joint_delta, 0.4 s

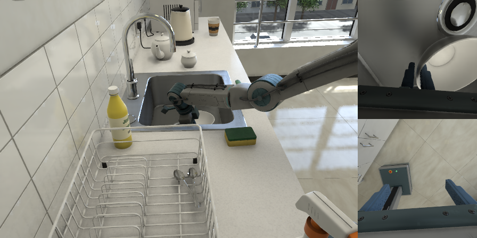R joints -11 146 120 -41 55 -161, 451 -379 1277, 0 0 -100, 0 -100 0, 110. L joints 49 9 28 23 -86 20, 708 291 794, -12 -31 -94, 53 -82 20, 11. Torso joints 848. Camera 43 1000 1487, 61 -57 -55, -70 -71 -4

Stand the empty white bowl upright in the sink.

L502500497499501500534
